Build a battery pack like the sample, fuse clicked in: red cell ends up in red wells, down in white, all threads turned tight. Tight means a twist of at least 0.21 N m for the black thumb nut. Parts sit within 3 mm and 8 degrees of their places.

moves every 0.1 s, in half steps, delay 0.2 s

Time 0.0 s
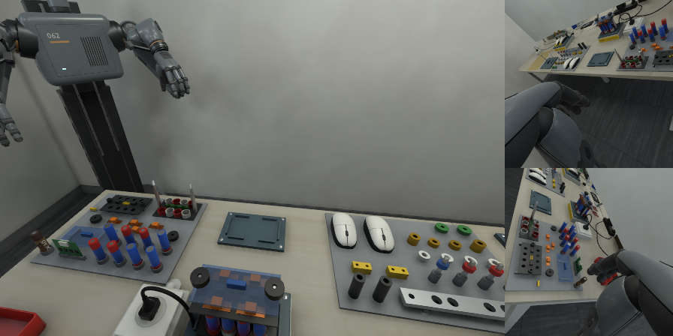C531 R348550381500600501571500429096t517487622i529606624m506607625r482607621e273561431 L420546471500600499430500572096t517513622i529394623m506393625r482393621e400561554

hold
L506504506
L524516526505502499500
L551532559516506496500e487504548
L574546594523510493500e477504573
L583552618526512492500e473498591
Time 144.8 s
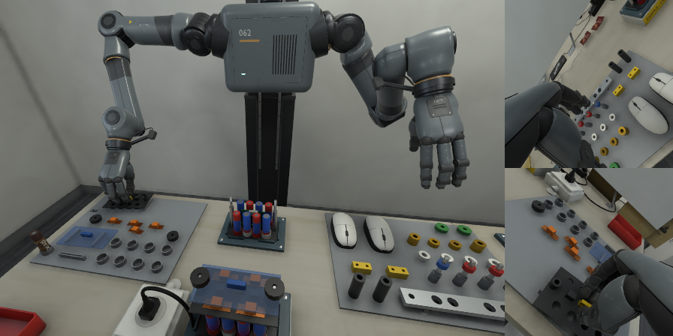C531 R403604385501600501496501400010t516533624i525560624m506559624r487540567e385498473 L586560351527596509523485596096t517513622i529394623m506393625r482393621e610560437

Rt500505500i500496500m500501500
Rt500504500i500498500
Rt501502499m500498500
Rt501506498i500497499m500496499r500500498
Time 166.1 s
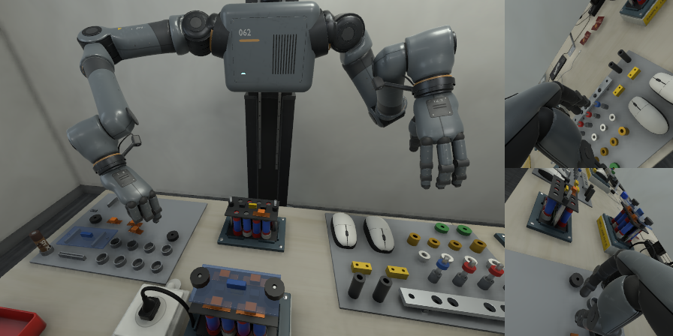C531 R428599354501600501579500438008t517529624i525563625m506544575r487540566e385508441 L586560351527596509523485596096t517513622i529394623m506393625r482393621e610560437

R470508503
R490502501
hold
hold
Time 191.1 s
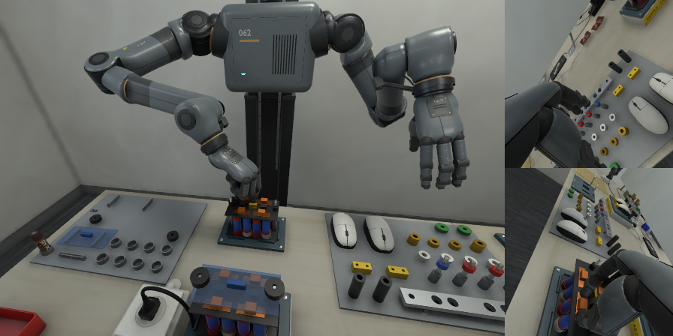C531 R492588361501600502586500450009t516528623i525563625m506544566r487541559e396523421 L586560351528596509523485596096t517513622i529394623m506393625r482393621e610560437

Rt500498500i500505500m500500506r500499505
Ri500501500m500500504r500500504
Rt500501500m500500503
R497496501
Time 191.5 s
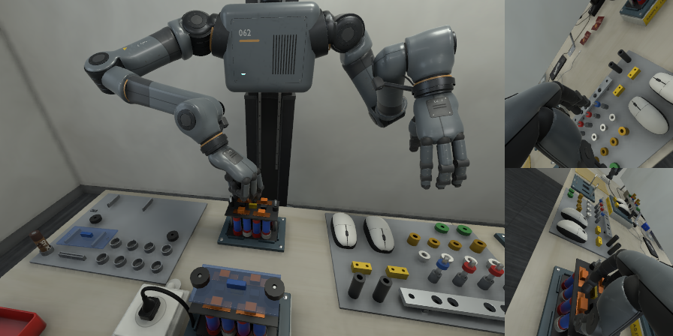C531 R492588361501600502586500450017t517523623i526570625m506543573r487540565e396523421 L586560351528596509523485596096t517513622i529394623m506393625r482393621e610560437

R497478501r500500501
R493458500
R464456494500498500500
R431466491
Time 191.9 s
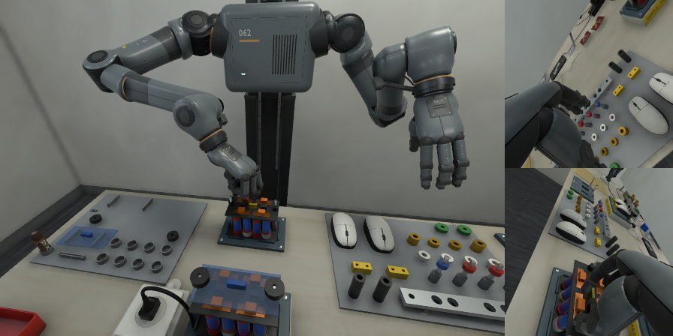C531 R491584361501600502586500450016t517524623i526569625m506544574r487540566e395521421 L586560351528596509523485596096t517513622i529394623m506393625r482393621e610560437

R410486490500496500500
R403504491
R401514489500496500500
R400518488
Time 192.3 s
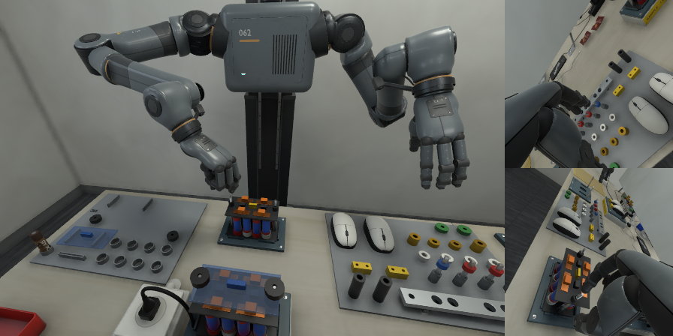C531 R473580359501600501588500452016t517524623i526569625m506544574r487540567e389510429 L586560351528596509523485596096t517513622i529394623m506393625r482393621e610560437

R401518489502496501500
R401518489
R401518489499496502500
R401518489499496502500
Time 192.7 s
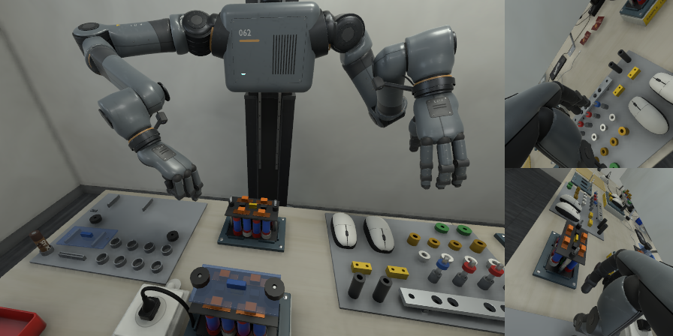C531 R451584356501600502589500454016t517524623i526569625m506544574r487540567e386505436 L586560351527596509523485596096t517513622i529394623m506393625r482393621e610560437

R401518489500496500500
R401518489500496500500e499502506
R401518489e500502500
R402518488499496502500
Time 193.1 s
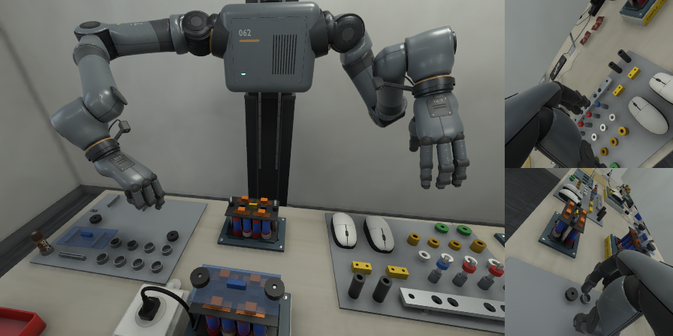C531 R429588353501600501590500456016t517524623i526569625m506544574r487540567e385505439 L586560351527596509523485596096t517513622i529394623m506393625r482393621e610560437

R402518488
R403518491502496501500
R407518491502496501500
R415518491499496502500
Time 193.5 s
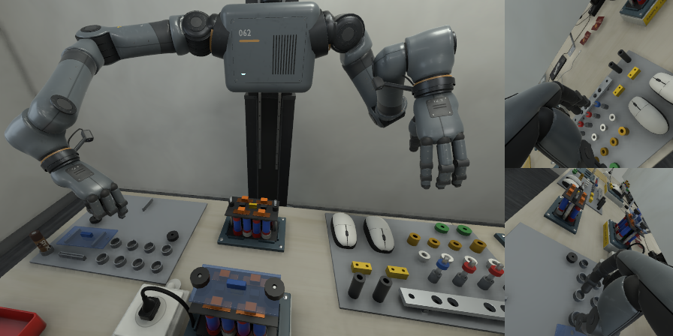C531 R407592350501600501591500459016t517524623i526569625m506544574r487540567e386508437 L586560351527596509523485596096t517513622i529394623m506393625r482393621e610560437

R437522492
R460526497
R480518498
hold
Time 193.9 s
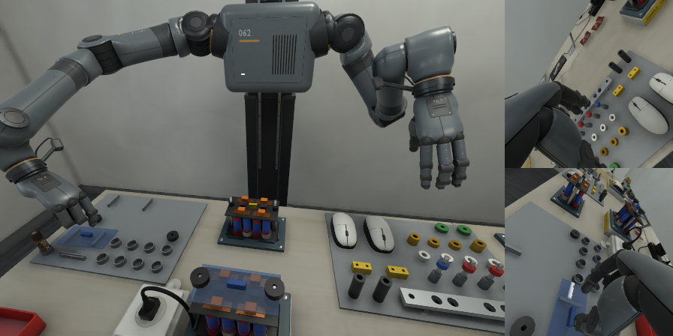C531 R393597349500600501592500460016t517524623i526569625m506544574r487540567e388514433 L586560351528596509523485596096t517513622i529394623m506393625r482393621e610560437

hold
hold
R500514500500498500500e503502490
R500530500503498499500
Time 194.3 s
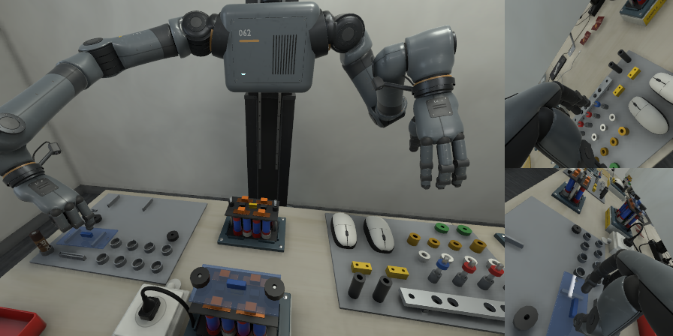C531 R392598349500600501592500460016t517524623i526569625m506544574r487540567e388515433 L586560351528596509523485596096t517513622i529394623m506393625r482393621e610560437

R503532499
R500526500500500500500
R499514502
hold
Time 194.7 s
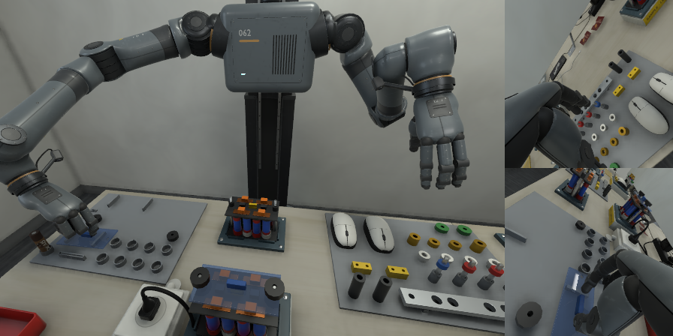C531 R393604348500600502592500461016t517524623i526569625m506544574r487540567e390518430 L586560351528596509523485596096t517513622i529394623m506393625r482393621e610560437

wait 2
Rt500502500i500498500
Rt500505500i500496500
hold
Rt500501500i500498500
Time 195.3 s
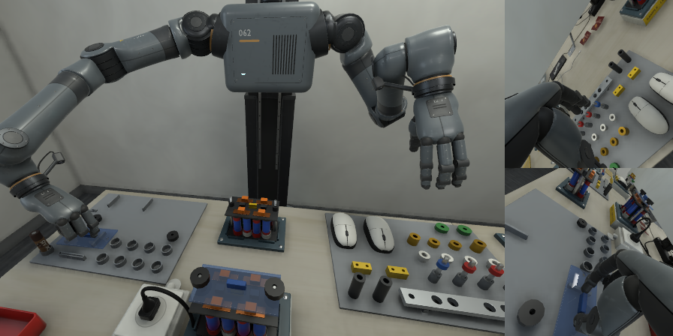C531 R392605349500600501592500461015t517525623i525568625m506544574r487540567e390518430 L586560351528596509523485596096t517513622i529394623m506393625r482393621e610560437

Rt501503499i500496499
Rt501507498i499492498m500500497r500500497
Rt501511497i499489497
Rm500500497r500500497
Rt501511498i499489497m500500497r500500497
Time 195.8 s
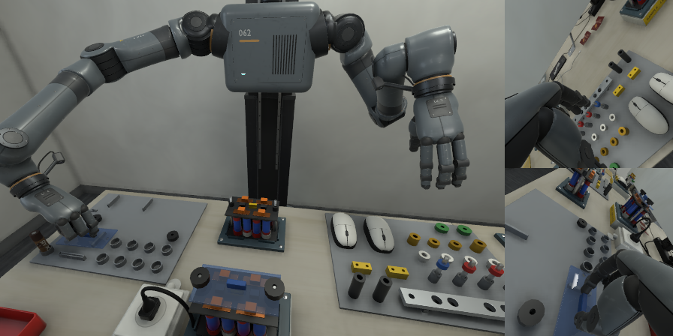C531 R392605349500600501592500461012t517527623i525566625m506544573r487540565e390518430 L586560351528596509523485596096t517513622i529394623m506393625r482393621e610560437

Rt502511498m500500497r500500497
Rm500500497r500500497
R502496501m500500497r500500497
R503476499
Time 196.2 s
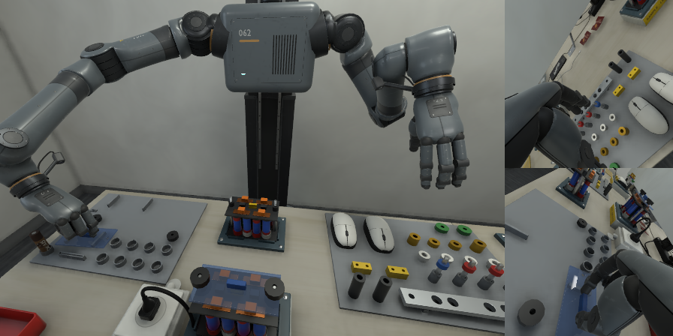C531 R392605349500600501592500461011t516527623i525566625m506544569r487540561e390518430 L586560351528596509523485596096t517513622i529394623m506393625r482393621e610560437

R509452501m500500497r500501497
R538438502500502500500
R572436504
R600448504500502500500m500501498r500501499e487456525
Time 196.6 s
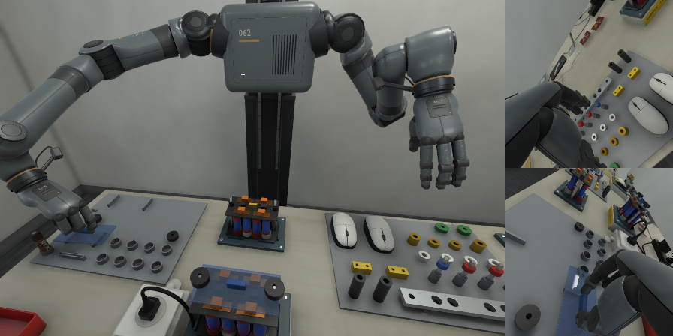C531 R394598349500600501592501461011t516528623i525566625m506544566r487541558e388513434 L586560351528596509523485596096t517513622i529394623m506393625r482393621e610560437

R616464505e492466516
R623472504499502497500e497478505
R625474505499502497500
R626476508499504497500
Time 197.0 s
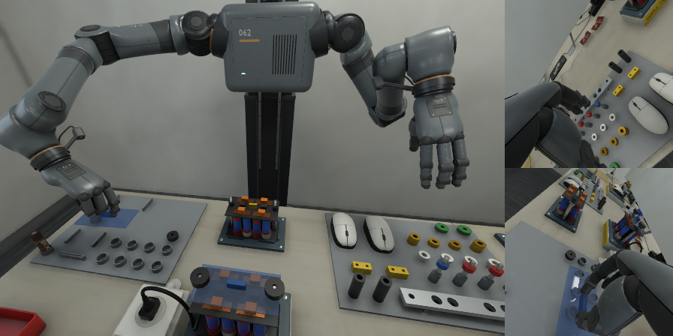C531 R417588350500600501591501460011t516528623i525566625m506545564r487542557e386505437 L586560351528596509523485596096t517513622i529394623m506393625r482393621e610560437

R627476506
R625476505
R625474505498502499500t504511498r500501500e511506467
R624476507500504500500e514510462
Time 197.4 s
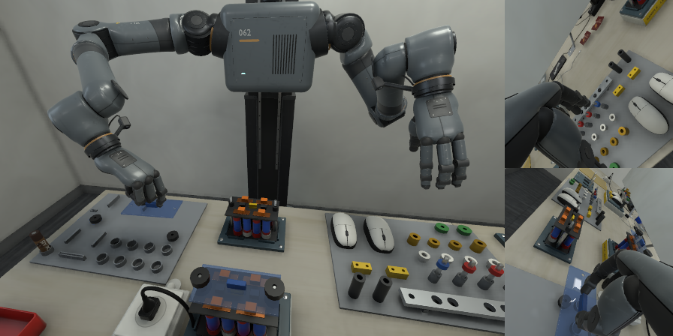C531 R445582352501600501591499458011t516528623i525566625m506545564r487542557e387505434 L586560351528596509523485596096t517513622i529394623m506393625r482393621e610560437

R622474506e519518453
R622474506499502497500e525524447
R621478505499504497500
R609486505
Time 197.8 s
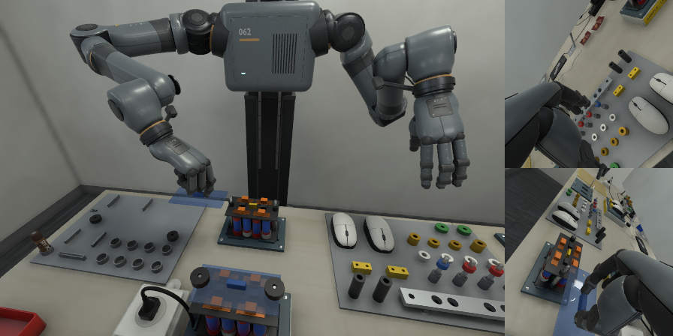C531 R472577353501600501590500456012t517527624i525566625m506545564r486543557e391508424 L586561351528596509523485596096t517513622i529394623m506393625r482393621e610560437

R588498504
R559516503498502499500
R531528502
R511522502
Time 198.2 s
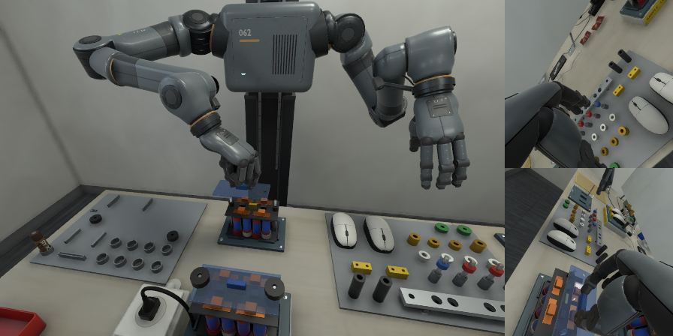C531 R494575355502600501589499455012t517527624i525566625m506545564r486543557e398516414 L586560351528596509523485596096t517513622i529394623m506393625r482393621e610560437

R502508501
hold
R500500500
Rt501511497
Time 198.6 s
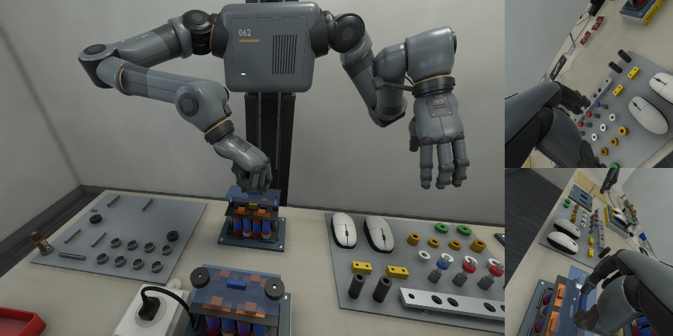C531 R496578355502600500589498454012t517527624i525566625m506545564r486543557e399518414 L586560351528596509523485596096t517513622i529394623m506393625r482393621e610560437

R499504497499494502500
R501506498500490504500
R502508501
R500510500
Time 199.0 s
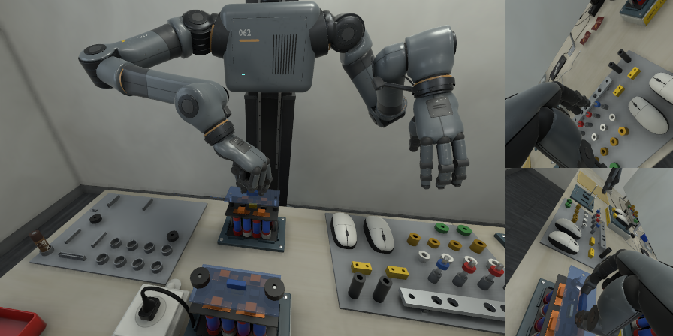C531 R496579355500600500591500458011t516528623i525566625m506545564r486543557e400518413 L586560351528596509523485596096t517513622i529394623m506393625r482393621e610560437

R498512499
R499514502
R500500500
R498498499
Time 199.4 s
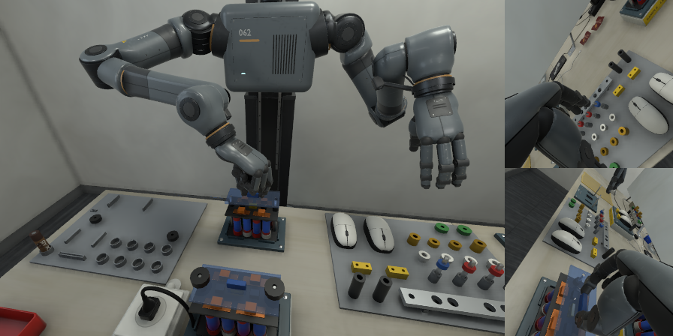C531 R497580355500600499591499459012t516527623i525565625m506545564r486543557e400519413 L586560351528596509523485596096t517513622i529394623m506393625r482393621e610560437

hold
hold
hold
hold
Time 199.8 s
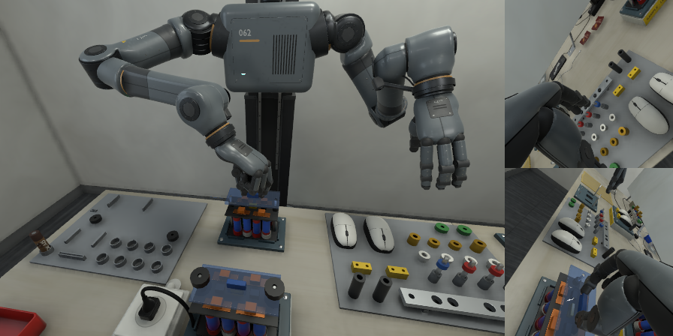C531 R497580355500600500591500458012t516527623i525566625m506545564r486543557e400518413 L586560351528596509523485596096t517513622i529394623m506393625r482393621e610560437

R500496500
R500494500500498500500
R500494500
hold
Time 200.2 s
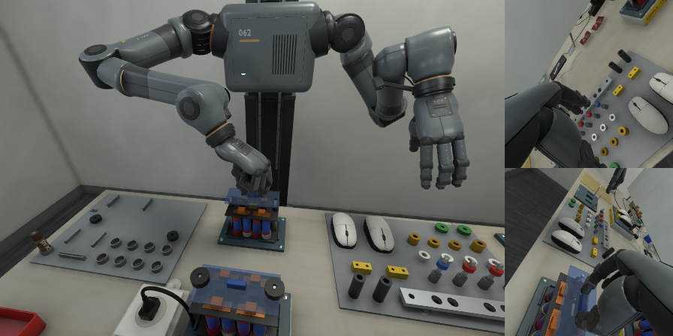C531 R497580355500600500591500459012t516527623i525566625m506545564r486543557e400518412 L586560351528596509523485596096t517513622i529394623m506393625r482393621e610560437

hold
hold
R500500500500502500500
R500502500500506500500
R502504501501508498500
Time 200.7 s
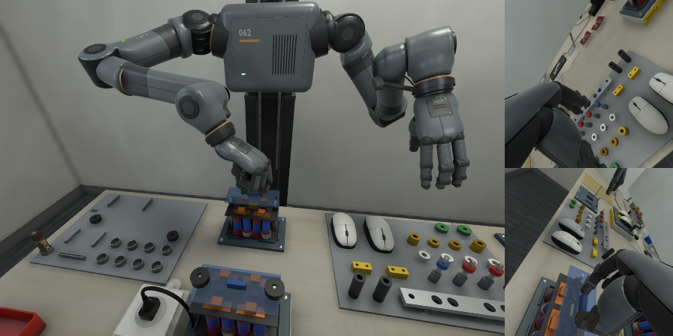C531 R496579355500600500591500459012t516527623i525566625m506545564r486543557e400518412 L586560351528596509523485596096t517513622i529394623m506393625r482393621e610560437

R502508501
R499510502
R499512502
R500500500
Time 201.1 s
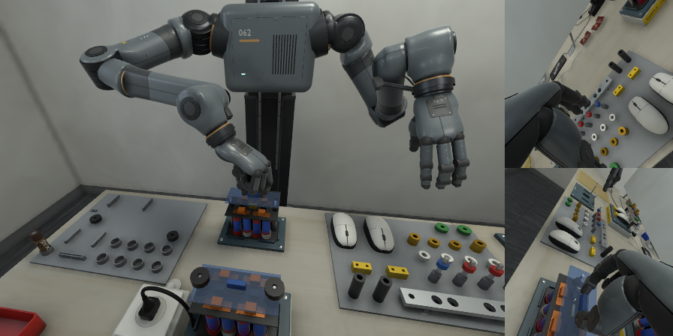C531 R497580355501600500590499456012t516527623i525566625m506545564r486543557e400519413 L586560351528596509523485596096t517513622i529394623m506393625r482393621e610560437

hold
hold
Rt504511497
hold
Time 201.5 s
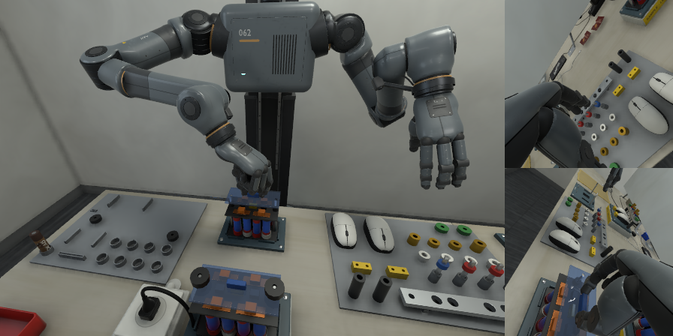C531 R497580355501600501590500455012t516527623i525566625m506545564r486543557e400519413 L586560351528596509523485596096t517513622i529394623m506393625r482393621e610560437

hold
R498496499
R498492499
R500494500
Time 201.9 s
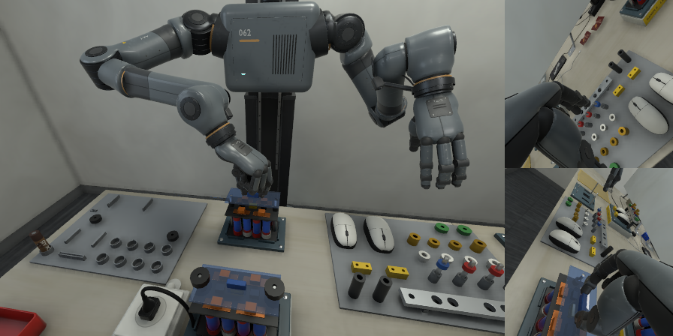C531 R497580355501600501590500456012t517527623i525566625m506545564r486543557e400519413 L586560351528596509523485596096t517513622i529394623m506393625r482393621e610560437

hold
hold
hold
R499500502498494499500
R497500501497490498500
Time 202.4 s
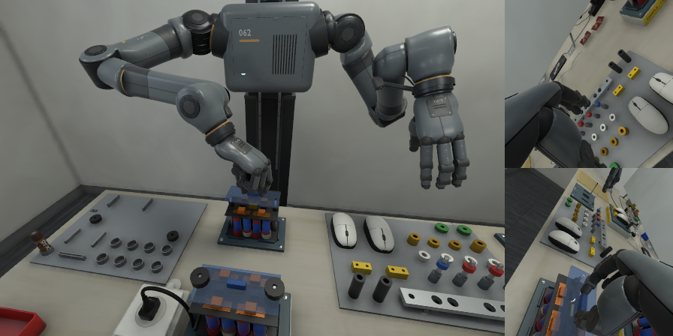C531 R497579355501600500590500456012t518527623i525566625m506545564r486543557e400519413 L586560351528596509523485596096t517513622i529394623m506393625r482393621e610560437

R498504499t501511498
R500508500
R500512500
R500512500
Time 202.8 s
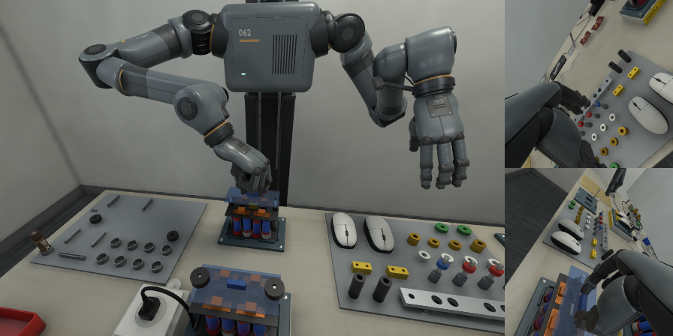C531 R496580355502600499591498460012t517527623i525566625m506545564r486543557e400519413 L586560351528596509523485596096t517513622i529394623m506393625r482393621e610560437

R499512502
R499510502
R500510500
R500512500
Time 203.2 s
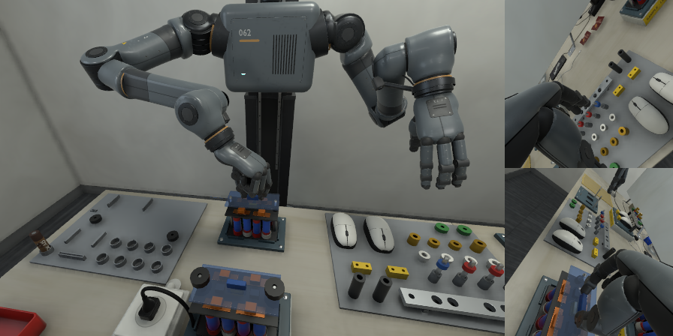C531 R496583355502600499591498459012t517527624i525566625m506545564r486543557e400520414 L586560351528596509523485596096t517513622i529394623m506393625r482393621e610560437

R500508500500498500500
hold
R500500500500500500500
hold
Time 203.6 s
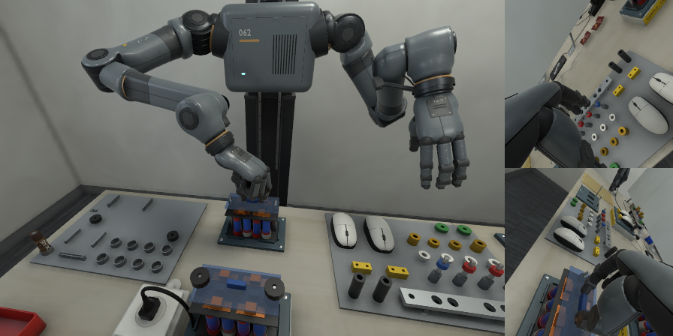C531 R496584355502600499592498460012t517527624i525566625m506545564r486543557e400521413 L586560351528596509523485596096t517513622i529394623m506393625r482393621e610560437

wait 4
Rt501507498i499493498
Rt500501500i500499500
Rt500499500i500501500
Rt500498500i500501500
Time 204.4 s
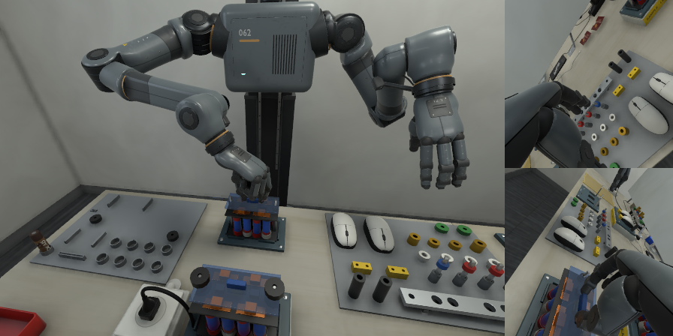C531 R496584355501600499592498460012t517527623i525566625m506545564r486543557e400521413 L586560351528596509523485596096t517513622i529394623m506393625r482393621e610560437

Rt500498500i500502500
Rt500498500i500502500
Rt500498500
Rt500498500
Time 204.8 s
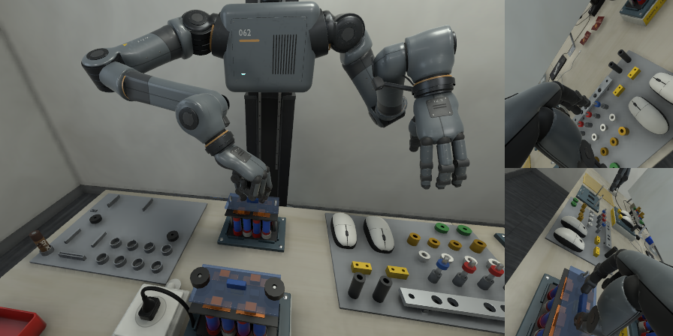C531 R496584355502600499592498460017t516524623i526569625m506545564r486543557e400521413 L586560351528596509523485596096t517513622i529394623m506393625r482393621e610560437

hold
Rt501498500
R500496500
R500486500
R500474500m500499503r500499503
R500470500m500499507r500499505
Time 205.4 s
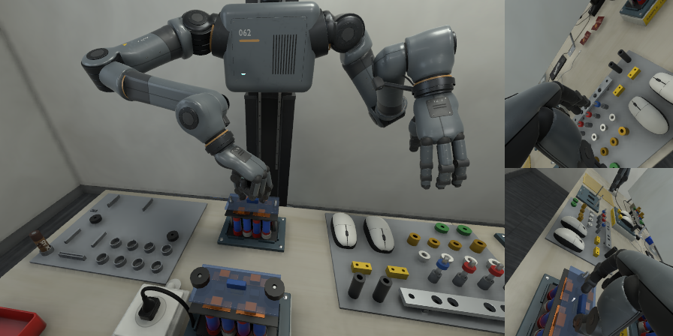C531 R496583355502600499592498460019t517522623i526570625m506545564r486543557e400520413 L586560351528596509523485596096t517513622i529394623m506393625r482393621e610560437

R500472500t499501500m500498507r500499505
R500484500m500500506r500499505
Rm500501505r500499504
Rr500499504
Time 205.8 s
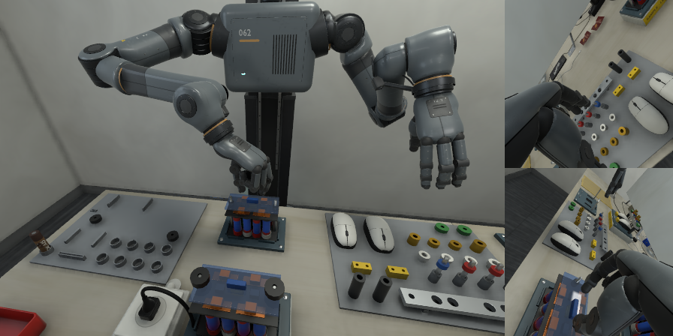C531 R496578355502600499592498460017t517523623i526570625m506543571r487542562e399518413 L586560351528596509523485596096t517513622i529394623m506393625r482393621e610560437

Rr500499503
Rt500499500i500501500m500500501
Rt500493501i501509501m500500508
Rt500481502i502519502m500506528
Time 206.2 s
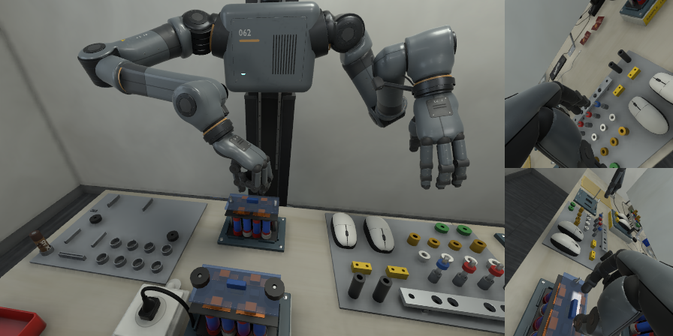C531 R496578355502600499592498460018t516523623i526570625m506544574r487540566e399518413 L586560351528596509523485596096t517513622i529394623m506393625r482393621e610560437

Rt500471500i503529500m500532545
Rt501471497i503527497m500554540
Ri502518496m500551522
Rm500536505
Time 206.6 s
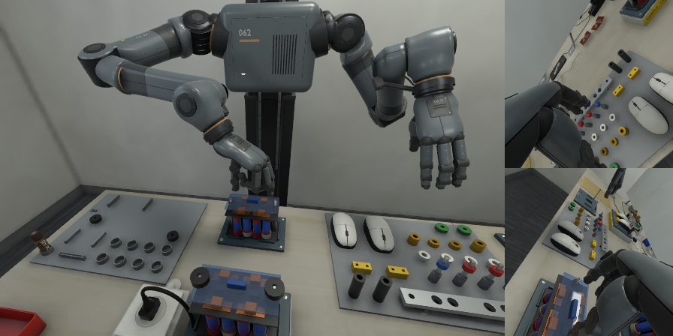C531 R496578355502600499592498460072t516496624i528599626m506570619r487540567e399518413 L586560351528596509523485596096t517513622i529394623m506393625r482393621e610560437

Rm500517500
hold
hold
hold
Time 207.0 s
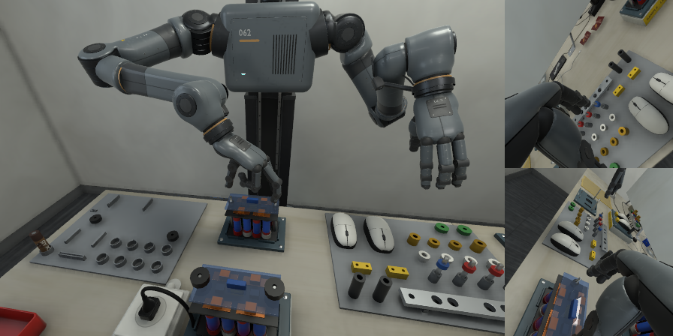C531 R496578355502600499592498460096t517487622i529604624m506607624r487540567e399518413 L586560351528596509523485596096t517513622i529394623m506393625r482393621e610560437

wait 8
R473500498500488500500t500510502i500498501m500497500
R445502495500476500500t500515502i499493500m500491500
R421502492502466501500t500518501i499489500m500488500
R403504491502458501500t500513500i499489499m500488500
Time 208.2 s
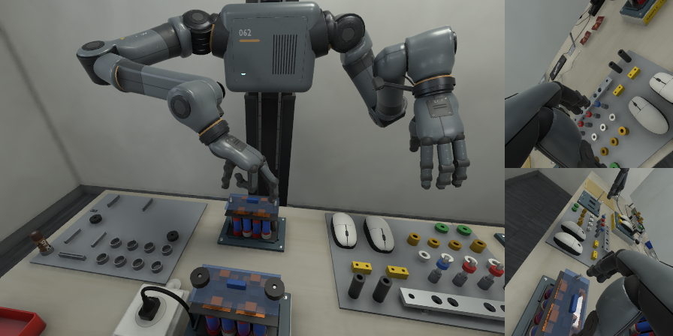C531 R491578354502600499595498468091t517495623i529601625m506604624r487540567e397515415 L586560351527596509523485596096t517513622i529394623m506393625r482393621e610560437

R394502490502452501500t500512500i499489500m500488500
R390502489502450501500t499513500i499487500m500488500
R387504490502448501500t499512500i499487500m500488500
R389514491502448501500t500507500i499488500m500488500
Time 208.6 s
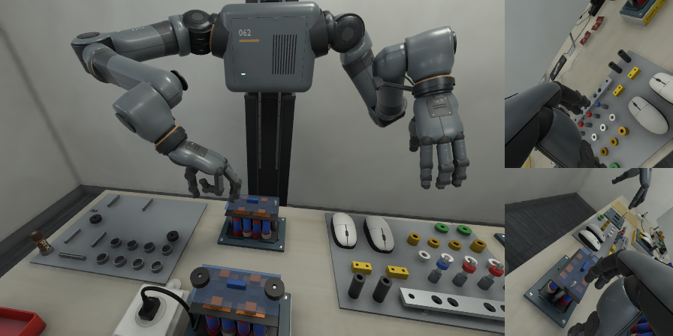C531 R468579351501600500600499502059t517512624i527586625m506588624r487540567e394511419 L586560351528596509523485596096t517513622i529394623m506393625r482393621e610560437

R405538492502450501500i499490500m500488500
R427560493502452501500t500502500i500495500m500490500
R460572497502458504500i500496500m500495500e532528463
R487572499502464504500t500503500m500497500
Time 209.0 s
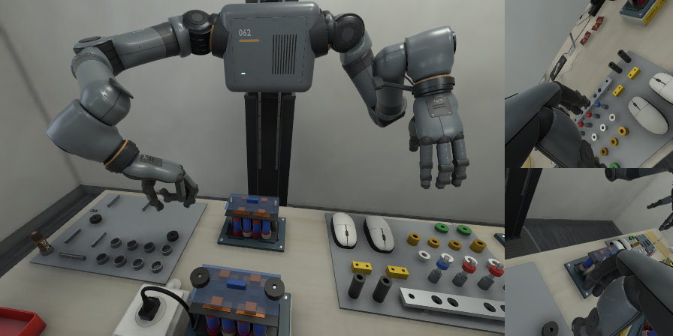C531 R448587349502600500592498538038t517519624i526572625m506573625r487540567e397515416 L585560351528596509523485596096t517513622i529394623m506393625r482393621e610560437

R498558499501474503500t500504500
R501544503499482502500i500498500m500497500
R499524502t500501500i500499500m500499500
Rt500501500i500501500
